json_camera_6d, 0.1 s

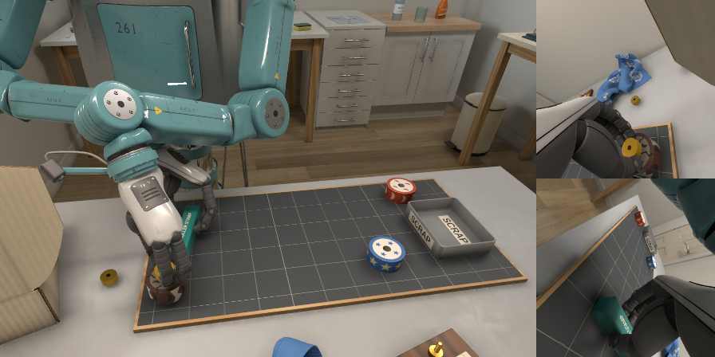R -139 80 614, -3 99 16, 100 4 -5, 21, tips 14 28 124, 21 64 125, 3 64 124. L -148 126 495, -2 82 57, -69 -42 59, 23, tips 14 -27 124, 24 -64 125, 6 -64 125. Base. Camera 451, 1 -82 -58
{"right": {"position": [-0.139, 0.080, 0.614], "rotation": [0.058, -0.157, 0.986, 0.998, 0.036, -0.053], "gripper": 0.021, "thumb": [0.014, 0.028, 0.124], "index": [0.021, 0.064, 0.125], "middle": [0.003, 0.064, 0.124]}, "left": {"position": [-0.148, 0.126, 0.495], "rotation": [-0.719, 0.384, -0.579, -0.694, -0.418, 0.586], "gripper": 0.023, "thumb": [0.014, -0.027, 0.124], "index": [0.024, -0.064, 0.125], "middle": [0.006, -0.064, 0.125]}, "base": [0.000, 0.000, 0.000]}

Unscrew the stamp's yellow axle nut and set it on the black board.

{"right": {"position": [-0.142, 0.092, 0.623], "rotation": [0.051, -0.170, 0.984, 0.998, 0.046, -0.044], "gripper": 0.006, "thumb": [0.021, 0.071, 0.101], "index": [0.020, 0.035, 0.111], "middle": [0.004, 0.051, 0.118]}, "left": {"position": [-0.148, 0.128, 0.496], "rotation": [-0.707, 0.398, -0.584, -0.707, -0.408, 0.578], "gripper": 0.025, "thumb": [0.014, -0.025, 0.124], "index": [0.024, -0.066, 0.125], "middle": [0.006, -0.065, 0.125]}, "base": [0.000, 0.000, 0.000]}
